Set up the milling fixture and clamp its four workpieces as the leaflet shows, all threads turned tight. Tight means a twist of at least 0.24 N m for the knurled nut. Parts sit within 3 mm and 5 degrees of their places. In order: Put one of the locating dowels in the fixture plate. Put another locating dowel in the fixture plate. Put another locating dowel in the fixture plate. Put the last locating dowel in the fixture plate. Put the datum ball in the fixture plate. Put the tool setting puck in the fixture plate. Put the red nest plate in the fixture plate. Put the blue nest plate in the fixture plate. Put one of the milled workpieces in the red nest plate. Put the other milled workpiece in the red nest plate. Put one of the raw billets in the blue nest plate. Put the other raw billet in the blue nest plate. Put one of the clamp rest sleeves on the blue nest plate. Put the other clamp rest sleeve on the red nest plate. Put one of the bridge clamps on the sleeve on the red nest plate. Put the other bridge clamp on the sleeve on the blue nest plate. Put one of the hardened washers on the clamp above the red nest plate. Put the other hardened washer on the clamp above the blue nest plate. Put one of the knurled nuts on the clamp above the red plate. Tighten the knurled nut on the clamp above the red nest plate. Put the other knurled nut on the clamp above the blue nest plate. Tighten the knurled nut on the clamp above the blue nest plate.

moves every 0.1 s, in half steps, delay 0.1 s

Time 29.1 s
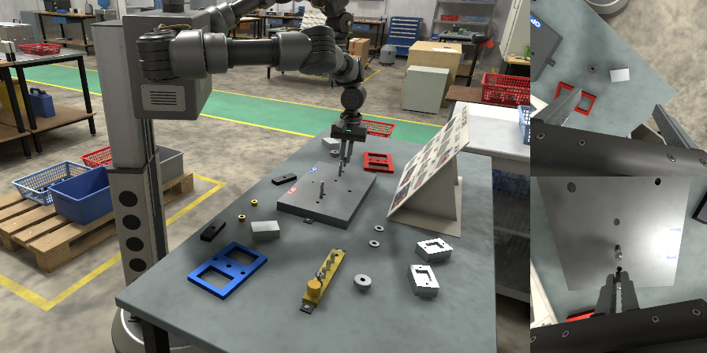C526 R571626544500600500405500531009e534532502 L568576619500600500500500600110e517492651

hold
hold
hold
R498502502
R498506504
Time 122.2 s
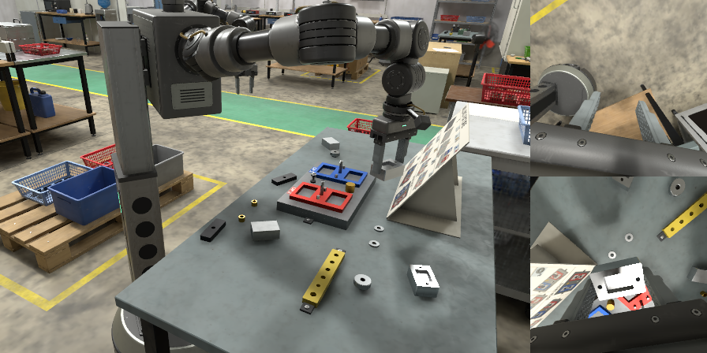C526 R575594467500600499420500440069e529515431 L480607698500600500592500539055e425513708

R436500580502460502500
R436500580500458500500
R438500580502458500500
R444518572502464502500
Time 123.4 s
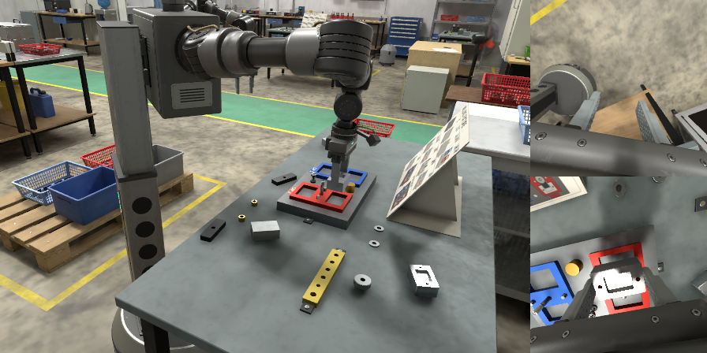C526 R556620491500600500454500411069e539525439 L480606697500600500592500539055e425513708

R498534502
R498516500
hold
hold
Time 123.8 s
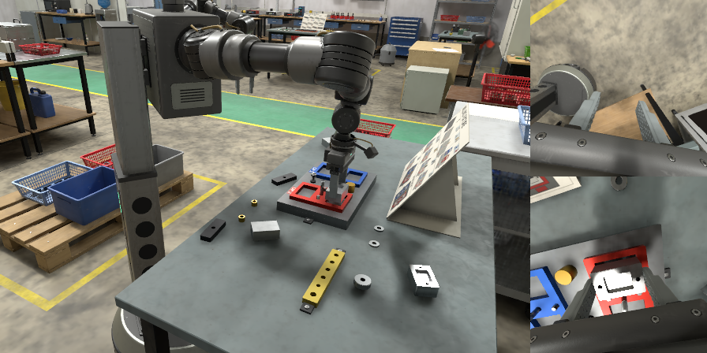C526 R556625491500600500454500411069e539528440 L480606697500600500592500539055e425514708

R500498500
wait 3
R500498502
hold
hold
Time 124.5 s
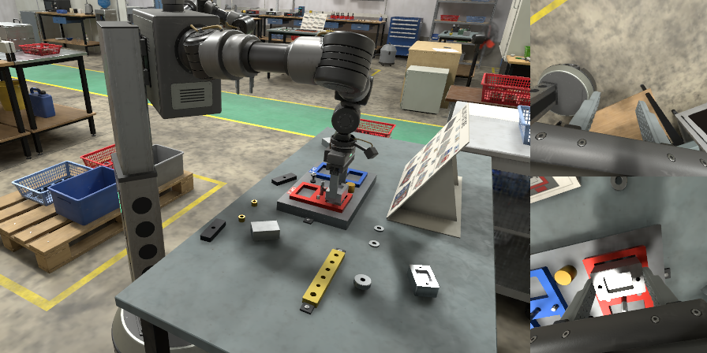C526 R556625491500600500454500411069e540528440 L479606697500600500592500539055e425514708

hold
R500500500
R500502502
R500508502
R500512500
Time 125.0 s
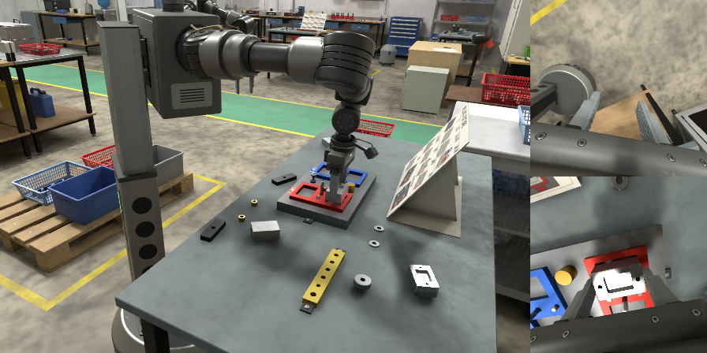C526 R556626492500600500454500411069e540528441 L479606697500600500592500539055e425514708

R500512500e502516504
R500510500e500516500
R500506500
R500502500500502500500
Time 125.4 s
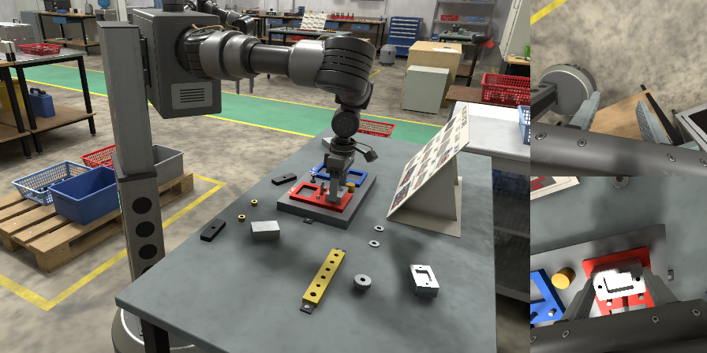C526 R556628492500600500454500411069e540531440 L480606697500600500592500539055e425514708

hold
hold
R500502500
R500506500
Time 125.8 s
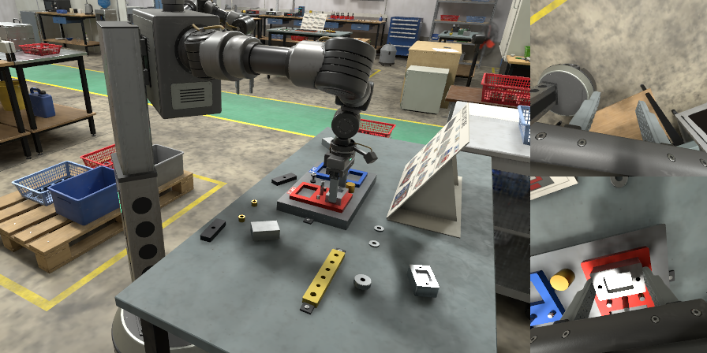C526 R556628492500600500453500412069e540531441 L480606697500600500592500539055e425514708

R500508500
R500508500
hold
hold
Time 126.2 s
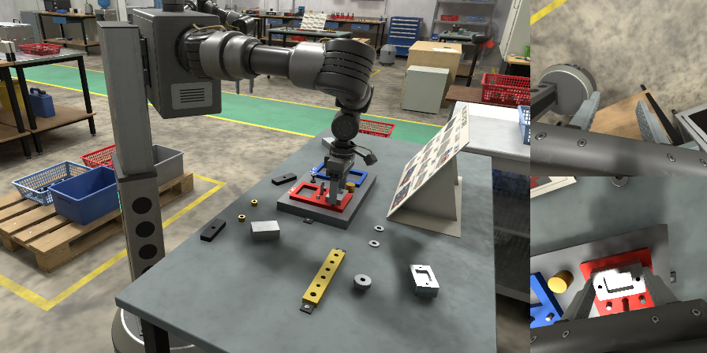C526 R556630492500600500453500412069e541531441 L479606697500600500592500539055e425513708

hold
R498502502500500500511
hold
hold
R500502500
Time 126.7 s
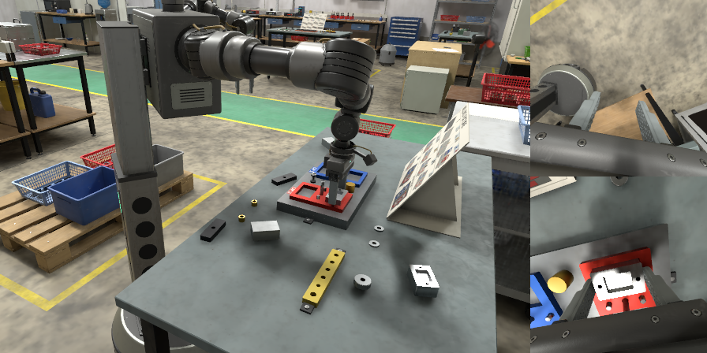C526 R556630492500600500453500412080e541532441 L479606697500600500592500539055e425514708

hold
hold
hold
R500488498
R500474498
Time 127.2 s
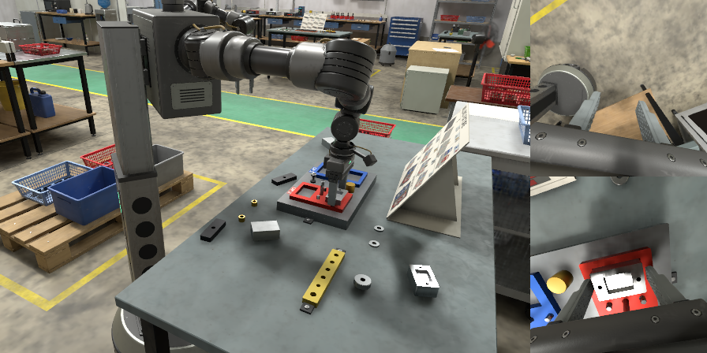C526 R556630492500600500453500412080e541531441 L480606697500600500592500539055e425514708

R504458490500498500500
R510452476500496500508
R522464448500492500500
R534482420500488500500
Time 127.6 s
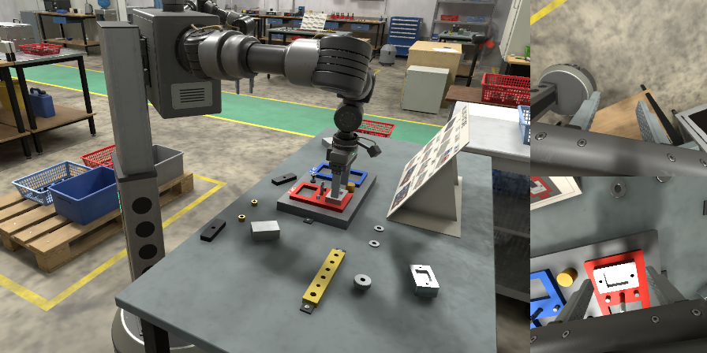C526 R558621487500600500456500410083e536529436 L479607698500600500592500539055e425513708

R542498402500486500500
R544504398500486500500
R546506398500486500500
R544506400498484500500
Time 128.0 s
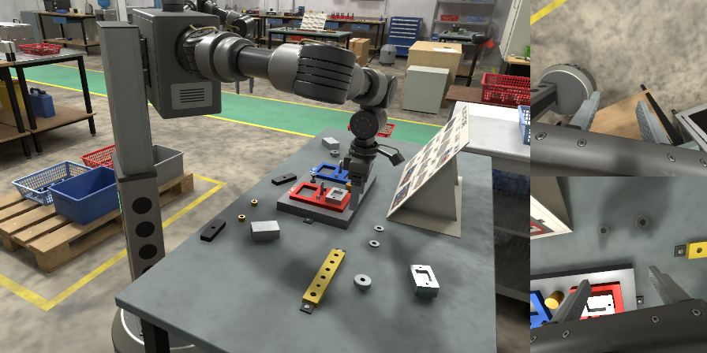C526 R567622467500600501465501406088e527532427 L480606697500600500592500539055e425514708

R544506400498484500500
R544506400498486500500
R544506398500486500500e494498498
R544506398500484498500e502496504
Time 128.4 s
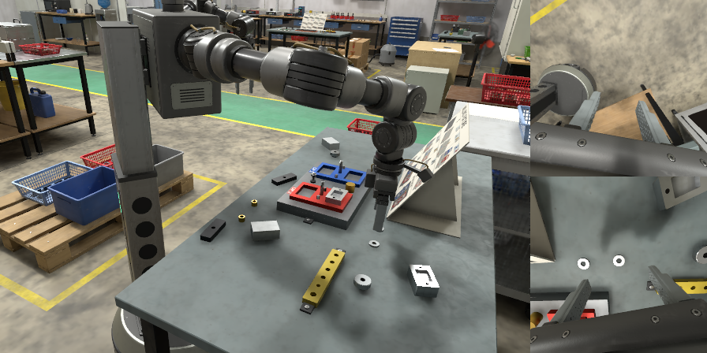C526 R576623446499600501475500403088e524533425 L479606697500600500592500539055e425513708

R546506398498484498500e512494508
R546506400498486498500e524498518
R546504404498486498500e534506526
R542508410498486500500
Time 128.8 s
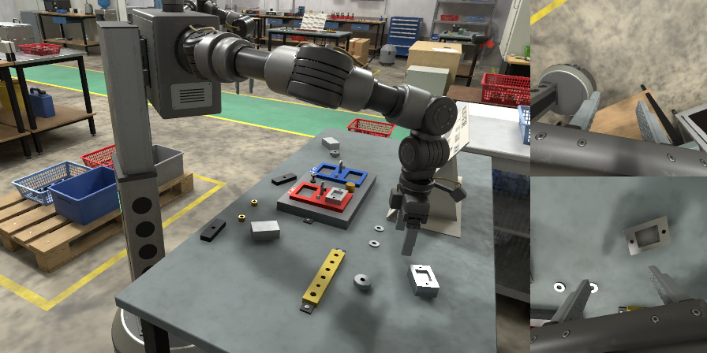C526 R585624426500600501485501401088e528533428 L479606697500600500592500539055e425513708

R534514424498488500500
R528518442498492500500
R516518466498496500500
R510516484498496498500
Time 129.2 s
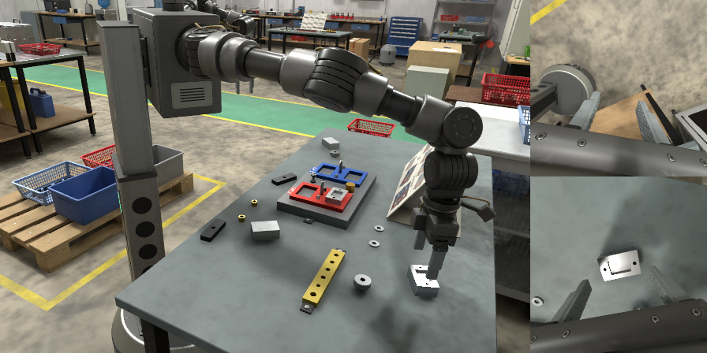C526 R590627414499600501491501400088e537537437 L480607697500600500592500539055e425513708

R504510494498498498500
hold
hold
hold
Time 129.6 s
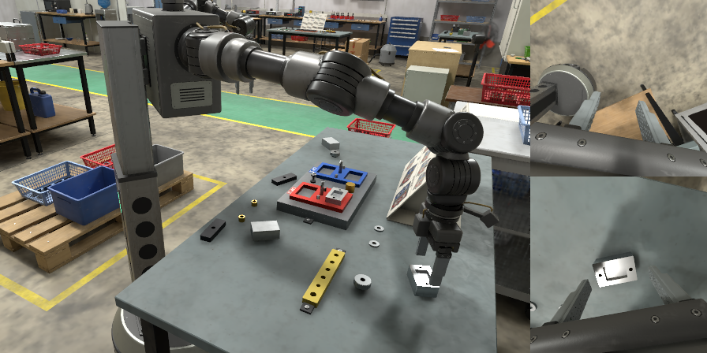C526 R591628413500600500492500400088e537537437 L479606697500600500592500539055e425513708

hold
R500500500
R500506502
R500514508500502500500
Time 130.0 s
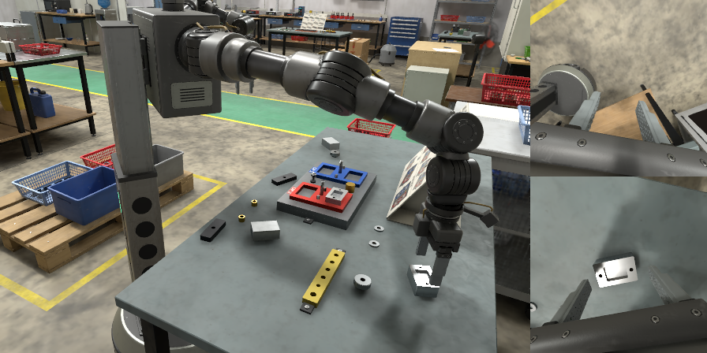C526 R591629413500600500492500400088e537538437 L479606697500600500592500539055e425513708

R500526510500504500500
R500536506
R500536502
R500528500
